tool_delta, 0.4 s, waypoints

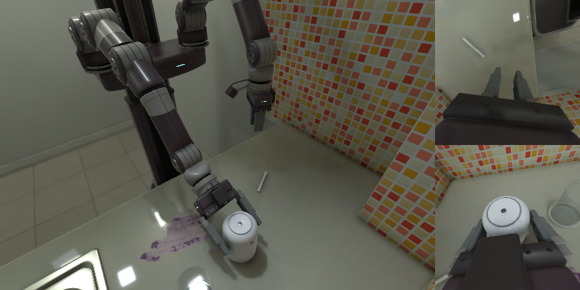R 26 483 256, 56 49 -66, -76 -1 -65, 94. L 105 401 586, 0 100 1, -16 -1 99, 30. Camera 552, -4 63 77, 100 6 0

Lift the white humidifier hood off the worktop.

R500500515500500500500 L500500500500500500500
